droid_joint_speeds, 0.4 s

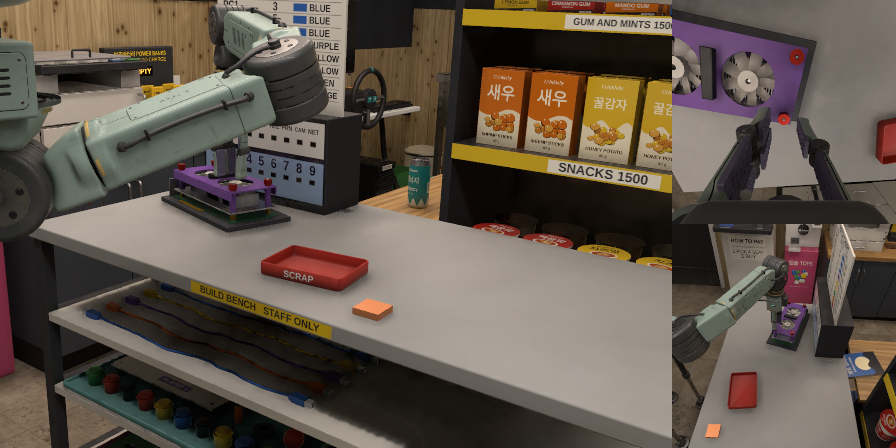R joints 35 110 -79 99 111 -97 65, 686 155 114, 0 0 -100, 6 -100 0, 30. Torso joints 618. Base. Camera -123 -876 400, 69 66 -29, 70 -72 4

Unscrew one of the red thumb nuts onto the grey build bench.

[0.00, -0.07, -0.05, 0.06, -0.07, 0.05, -0.03, 0.93, 0.000, 0.000, 0.000, 0.000]
